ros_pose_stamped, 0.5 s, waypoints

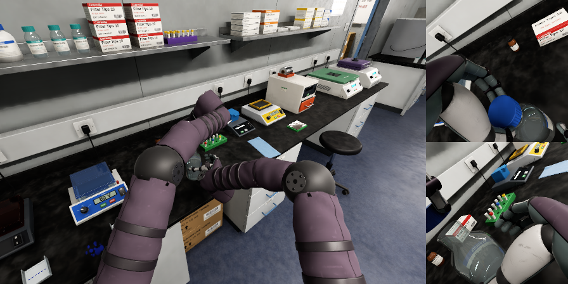R 752 154 106, 51 79 -34, 84 -54 0, 99, tips 15 -14 140, 21 100 141, 4 100 140, -12 101 136, -28 101 121. L 770 188 210, 0 0 -100, -43 -90 0, 41, tips 15 -10 140, 23 -67 141, 6 -66 141, -9 -37 57, -23 -35 52. Camera 62 10 723, 81 9 -58, 11 -99 0
right_pose: {position: {x: 0.7516, y: 0.1541, z: 0.1057}, orientation: {x: -0.718, y: -0.391, z: -0.506, w: 0.275}}
right_gripper: {position: 0.0987}
right_thumb: {thumb_x: 0.0153, thumb_y: -0.0137, thumb_z: 0.1397}
right_index: {index_x: 0.0209, index_y: 0.0998, index_z: 0.1406}
right_middle: {middle_x: 0.0041, middle_y: 0.1002, middle_z: 0.1405}
right_ring: {ring_x: -0.0124, ring_y: 0.1007, ring_z: 0.1358}
right_little: {little_x: -0.0279, little_y: 0.1006, little_z: 0.1211}
left_pose: {position: {x: 0.7696, y: 0.1883, z: 0.2098}, orientation: {x: -0.976, y: 0.219, z: -0.001, w: 0.000}}
left_gripper: {position: 0.0413}
left_thumb: {thumb_x: 0.0153, thumb_y: -0.0103, thumb_z: 0.1396}
left_index: {index_x: 0.0235, index_y: -0.0669, index_z: 0.1408}
left_middle: {middle_x: 0.0059, middle_y: -0.0663, middle_z: 0.1405}
left_ring: {ring_x: -0.0093, ring_y: -0.0369, ring_z: 0.0574}
left_little: {little_x: -0.0234, little_y: -0.0353, little_z: 0.0519}

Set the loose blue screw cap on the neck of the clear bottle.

right_pose: {position: {x: 0.7739, y: 0.1901, z: 0.0909}, orientation: {x: -0.718, y: -0.391, z: -0.506, w: 0.275}}
right_gripper: {position: 0.0801}
right_thumb: {thumb_x: 0.0154, thumb_y: -0.0039, thumb_z: 0.1397}
right_index: {index_x: 0.0209, index_y: 0.0899, index_z: 0.1405}
right_middle: {middle_x: 0.0041, middle_y: 0.0903, middle_z: 0.1405}
right_ring: {ring_x: -0.0124, ring_y: 0.0908, ring_z: 0.1358}
right_little: {little_x: -0.0278, little_y: 0.0914, little_z: 0.1207}
left_pose: {position: {x: 0.7693, y: 0.1880, z: 0.2031}, orientation: {x: -0.995, y: 0.095, z: -0.001, w: -0.001}}
left_gripper: {position: 0.0265}
left_thumb: {thumb_x: 0.0163, thumb_y: -0.0313, thumb_z: 0.1366}
left_index: {index_x: 0.0219, index_y: -0.0556, index_z: 0.1376}
left_middle: {middle_x: 0.0057, middle_y: -0.0561, middle_z: 0.1373}
left_ring: {ring_x: -0.0093, ring_y: -0.0370, ring_z: 0.0575}
left_little: {little_x: -0.0234, little_y: -0.0354, little_z: 0.0519}
